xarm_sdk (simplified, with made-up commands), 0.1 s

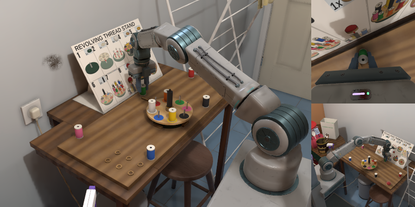R 679 -303 829, -1 0 -100, -43 -90 1, 25. Camera -14 781 1580, 42 -73 -54, -86 -50 0
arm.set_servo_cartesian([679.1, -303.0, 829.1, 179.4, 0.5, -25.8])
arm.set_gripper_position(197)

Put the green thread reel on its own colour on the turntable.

arm.set_servo_cartesian([678.3, -303.5, 836.9, 179.4, 0.5, -25.8])
arm.set_gripper_position(0)
